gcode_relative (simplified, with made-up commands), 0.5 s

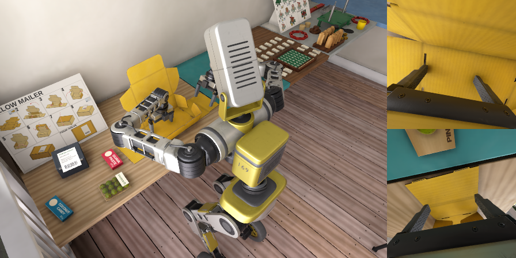R 452 -242 814, 0 42 -91, -100 0 0, 106. L 473 38 796, 12 0 -99, -3 -100 0, 110. Base. Camera -350 577 1773, 51 -47 -72, -69 -73 -1

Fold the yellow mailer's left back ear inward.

T1 G91 G1 X3.5 Y1.0 Z-13.6 A0.0 B0.3 C0.6 S110.0
T2 G91 G1 X1.9 Y1.2 Z6.0 A0.0 B0.0 C0.9 S110.0
